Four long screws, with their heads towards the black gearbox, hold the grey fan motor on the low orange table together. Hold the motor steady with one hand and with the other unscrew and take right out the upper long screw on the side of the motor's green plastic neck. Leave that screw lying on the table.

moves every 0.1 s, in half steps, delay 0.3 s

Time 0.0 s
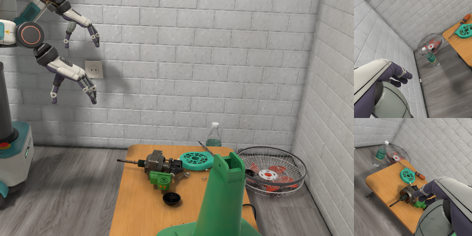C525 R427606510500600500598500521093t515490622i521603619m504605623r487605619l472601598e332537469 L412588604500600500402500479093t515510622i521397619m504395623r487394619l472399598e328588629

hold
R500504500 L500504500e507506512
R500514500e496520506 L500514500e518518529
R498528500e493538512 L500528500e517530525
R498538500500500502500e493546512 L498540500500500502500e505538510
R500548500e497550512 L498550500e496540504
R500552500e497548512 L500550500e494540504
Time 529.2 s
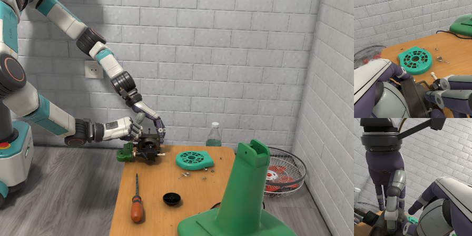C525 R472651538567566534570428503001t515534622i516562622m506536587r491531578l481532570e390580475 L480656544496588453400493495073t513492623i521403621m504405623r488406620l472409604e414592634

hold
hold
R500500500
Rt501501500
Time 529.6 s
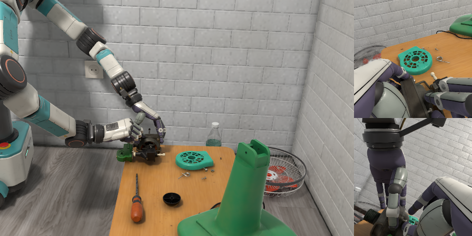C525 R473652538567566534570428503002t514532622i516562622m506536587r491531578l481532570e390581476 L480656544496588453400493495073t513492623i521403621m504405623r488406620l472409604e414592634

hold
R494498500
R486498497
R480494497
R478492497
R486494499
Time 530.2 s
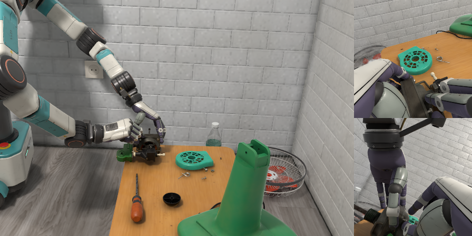C525 R471652538567566534570428503001t515533622i516562622m506536587r491531578l481532570e390580476 L480656544496588453400493495073t513492623i521403621m504405623r488406620l472409604e414592634

hold
R498498500
hold
hold
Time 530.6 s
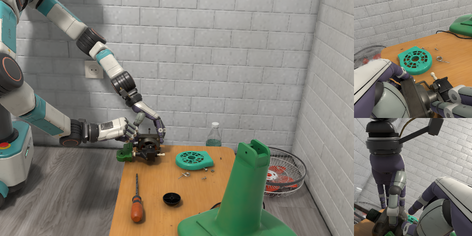C525 R468651538567566534570428503001t515533622i516562622m506536587r491531578l481532570e389579475 L480656544496588453400493495073t513492623i521403621m504405623r488406620l472409604e414592634

R504496498504498508500 Lt504455485r499505500
R506494494507496518500
R508490492511494527500
R510488493514492531500 Lr500506501
R512488493514492533500
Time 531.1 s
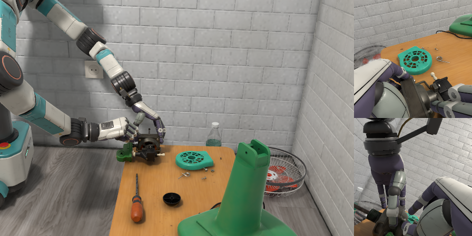C525 R469651537563569536573431502001t515533622i516562622m506536587r491531578l481532570e389578474 L480656544496588453400493495073t513492623i521403621m504405623r487405620l472409604e414592634

R510490493514494533500
R508490494513494527500
R506492494509496523500
R504494496503498512500
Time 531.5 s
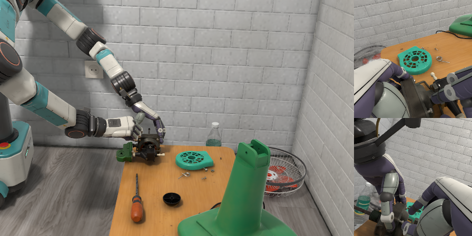C525 R470649536544577546587450500001t515533622i516562622m506536587r491531578l481532570e390569471 L480656544496588453400493495073t513492623i521403621m504405623r488406620l472409604e414592634

hold
hold
R500500500500500500500
Rt500495501i499506501
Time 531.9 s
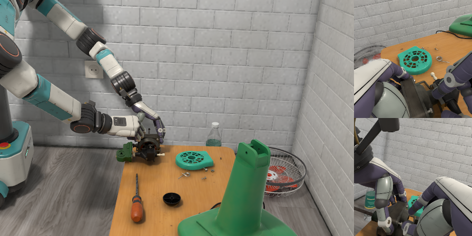C525 R471648535532580551593463500001t515533622i516562622m506536587r491531578l481532570e391564469 L480656544496588453400493495073t513492623i521403621m504405623r488406620l472409604e414592634

Rt499483503i498520501
Rt499468502i499533498
Rt500464499i500533496
Rt501473497i501522495
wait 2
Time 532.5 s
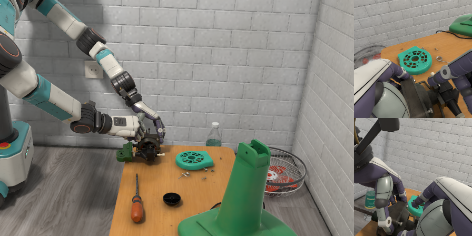C525 R471648535532580551593463500036t514511625i515587622m506536587r491531578l481532570e391564469 L480656544496588453400493495073t513492623i521403621m504405623r488406620l472409604e414592634

hold
Rt500501500i500498501
Rt500505500i500495502
Rt500508500i500492502
Rt500510500i500491502
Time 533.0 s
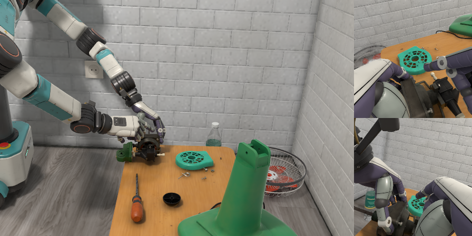C525 R471648535532580551593463500064t515491622i515603619m506536587r491531578l481532570e391564469 L480656544496588453400493495073t513492623i521403621m504405623r488406620l472409604e414592634

Rt500510499i500491500
Rt500511493i500491495
Rt500511487i500491489
Rt500509487i501491486
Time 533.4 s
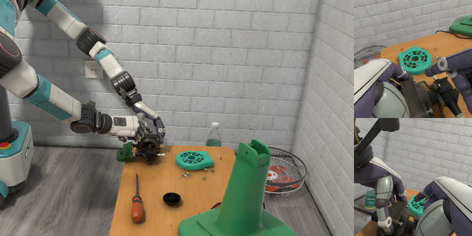C525 R471648535532580551593463500050t515500622i515593621m506536587r491531578l481532570e391564469 L480656544496588453400493495073t513492623i521403621m504405623r488406620l472409604e414592634

Rt501509490i501491489 Lm501519499r498505501
Rt501509494i501490494
Rt501510496i501490498
Rt501510497i501491499
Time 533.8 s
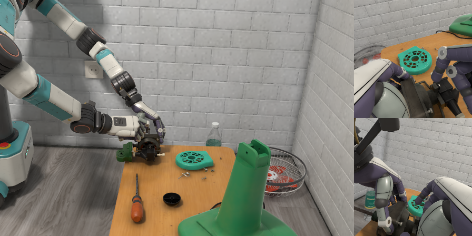C525 R471648535532580551593463500028t516515608i516580608m506536587r491531578l481532570e391564469 L480656544496588453400493495073t513492623i521403621m504405623r488406620l472409604e414592634

Rt501511499i501491499
Rt500510500i501490499
Rt500507500i501495499
Rt500505499i501495499
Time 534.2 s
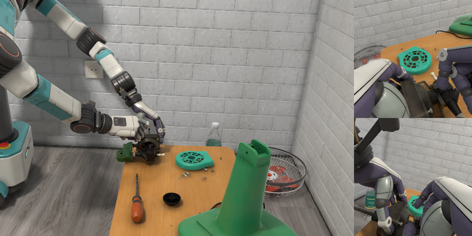C525 R471648535532580551593463500012t517526604i517569605m506536587r491531578l481532570e391564469 L480656544496588453400493495073t513492623i521403621m504405623r487405620l472409604e414592634

Rt500497499l501500500
Rt501504496i502489494m500499497r500499497l501499498
Rt500497500i500499500m499500500r501500500l501500500
Rt500502501m500500501
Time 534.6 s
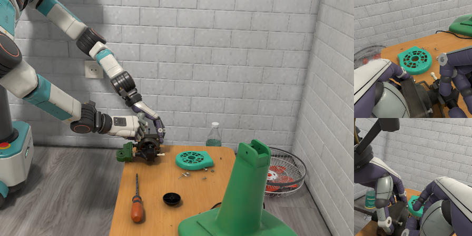C525 R471648535532580551593463500000t517535604i519562604m506536587r491531578l481532570e391564469 L480656544496588453400493495073t513492623i521403621m504405623r487405620l472409604e414592634

Rt500501501r500501501
hold
R500500500t500501500l500500501
hold
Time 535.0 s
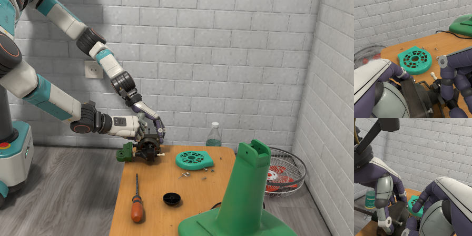C525 R471648535532580551593463500000t518534604i519559603m506536587r492531578l482532570e391564469 L480656544496588453400493495073t513492623i521403621m504405623r487405620l472409604e414592634

hold
R502502502 Lr500505500
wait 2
R500500500 Lr500506501
R500502500
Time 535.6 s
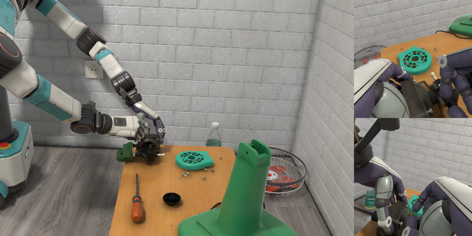C525 R471648535532580551593463500000t518536604i519560604m506536587r491532578l482532571e391565470 L480656544496588453400493495073t513492623i521403621m504405623r487405620l472409604e414592634

R500502502
R500502502
R500502502
R500502500
